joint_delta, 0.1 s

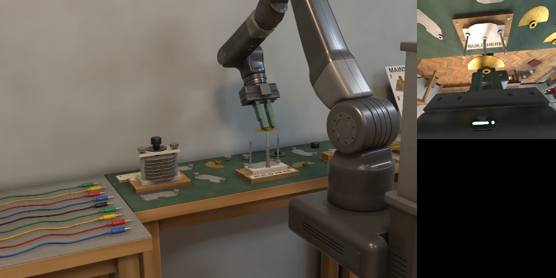R joints -8 41 82 4 88 7, 467 10 157, -52 0 -86, 1 -100 0, 18. Torso joints 513. Base. Camera -826 749 494, 89 -38 -25, -40 -92 -3

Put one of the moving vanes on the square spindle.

R500503501500496500482 B500500500
